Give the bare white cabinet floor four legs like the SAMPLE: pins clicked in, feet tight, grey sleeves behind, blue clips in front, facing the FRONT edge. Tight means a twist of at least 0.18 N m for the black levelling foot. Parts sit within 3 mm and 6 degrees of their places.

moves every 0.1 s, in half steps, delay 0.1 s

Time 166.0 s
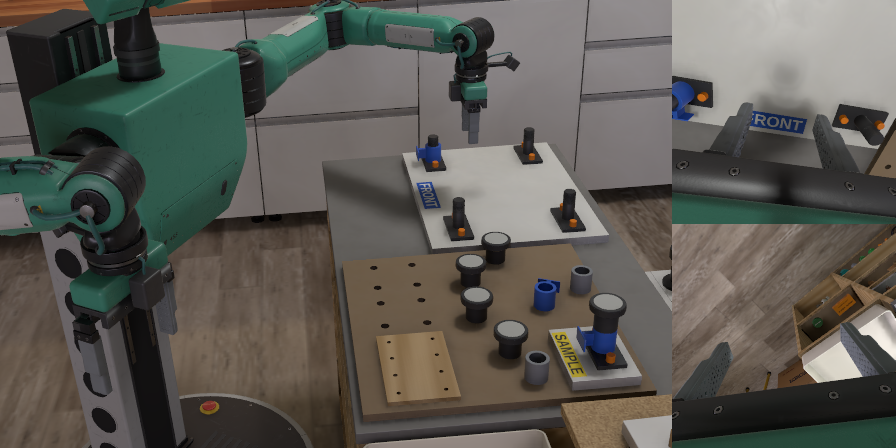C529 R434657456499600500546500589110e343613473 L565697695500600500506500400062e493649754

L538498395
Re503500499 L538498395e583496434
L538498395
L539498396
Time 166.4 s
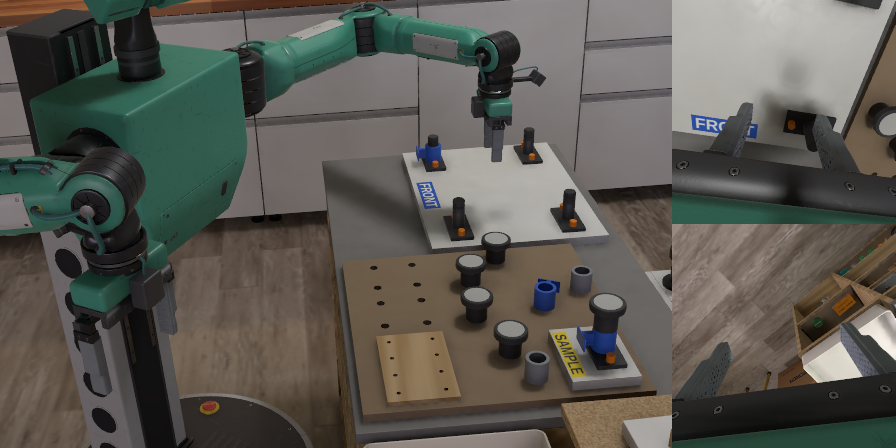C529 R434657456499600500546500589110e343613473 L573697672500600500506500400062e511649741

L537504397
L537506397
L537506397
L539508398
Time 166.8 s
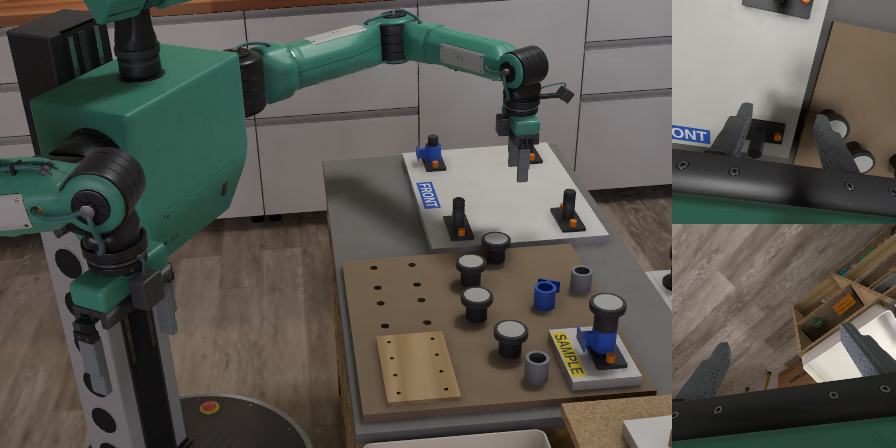C529 R434657456499600500546500589110e343614473 L582698649500600500506500400062e526649724

L539512398
L539516398498500499500e546500400
L539520398
L538524400
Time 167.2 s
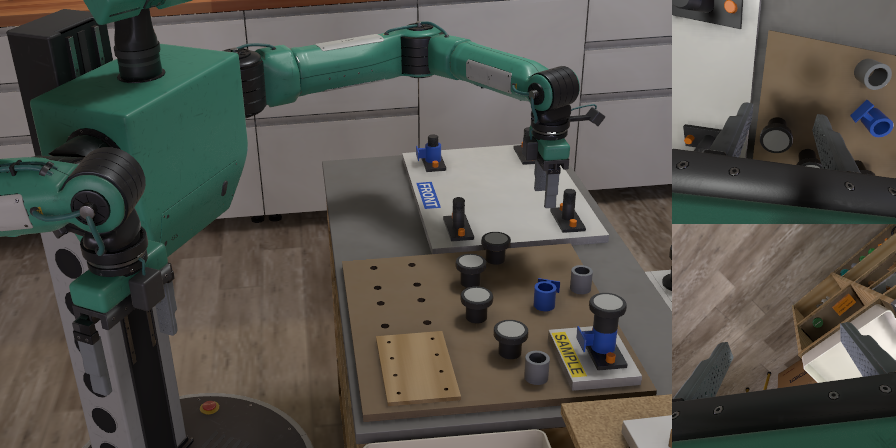C529 R434657456499600500546500589110e343614473 L591701626500600500506500400062e538650703

L536532403
L532538415
L527544430
L519542453
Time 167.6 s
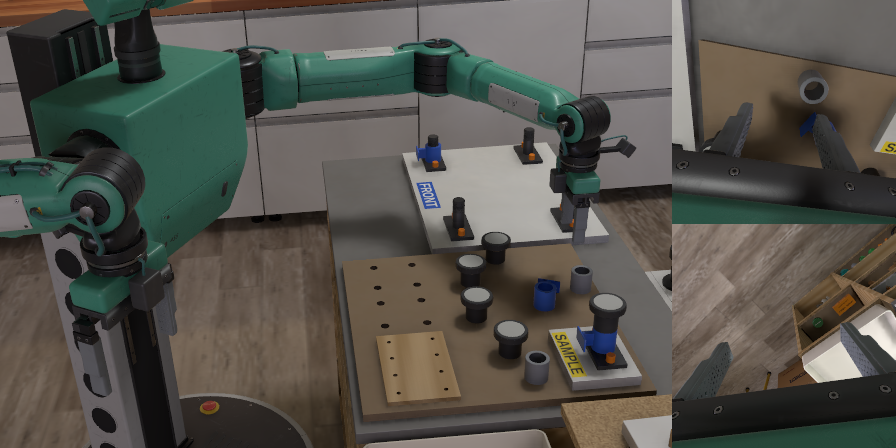C529 R434657456499600500546500589110e343614473 L599707605500600500506500400062e543652680

L509536475
L504522493
hold
hold
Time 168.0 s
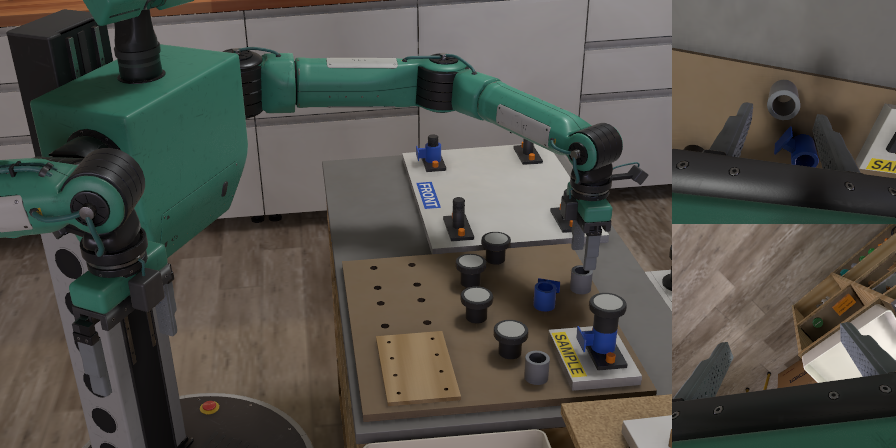C529 R434657456500600500546500589110e343614473 L602715597500600500506500400062e544656671

hold
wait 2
L500498504
hold
hold
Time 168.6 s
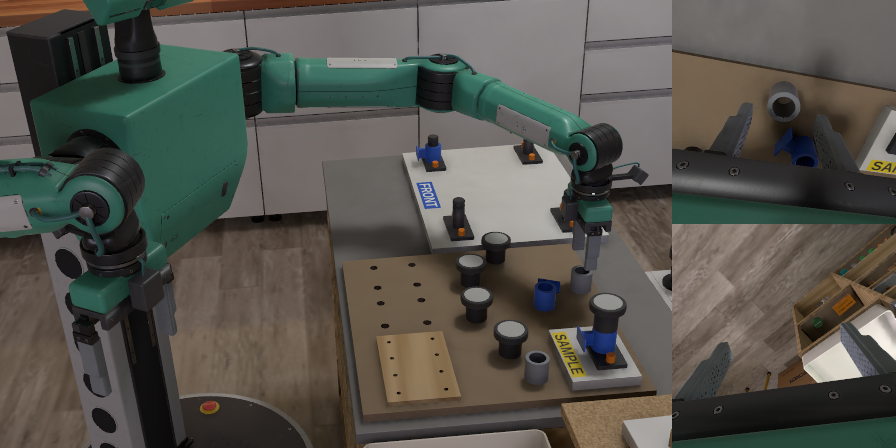C529 R434657456500600500546500589110e343614473 L602715598500600500506500400062e544656671

hold
L496514503
L495532502
L496542503
L497540501
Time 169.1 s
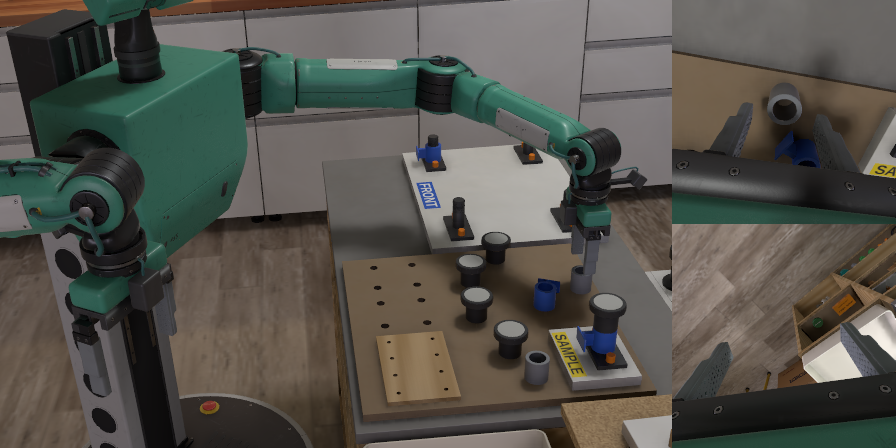C529 R434657456500600500546500589110e343614473 L601719598500600500506500400062e544657672

L497530501
L497522501
L499510502
hold
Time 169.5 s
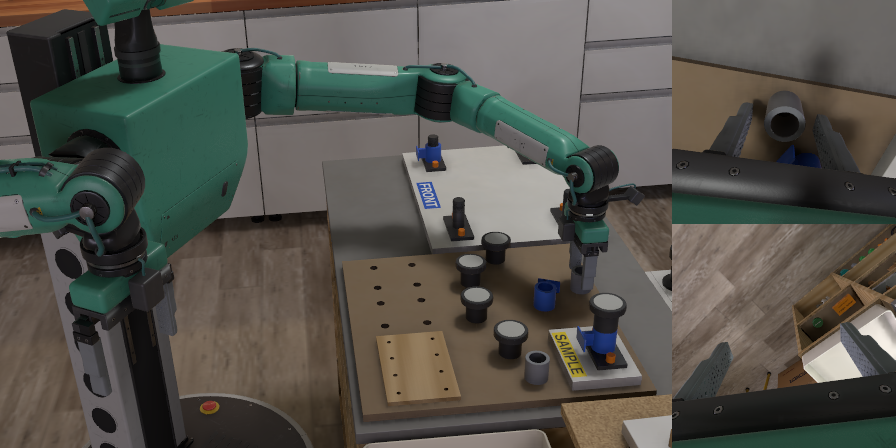C529 R434657456500600500546500589110e343614473 L601726598500600500506500400062e544661671

L499498502
hold
L499498502500500500464
hold
hold
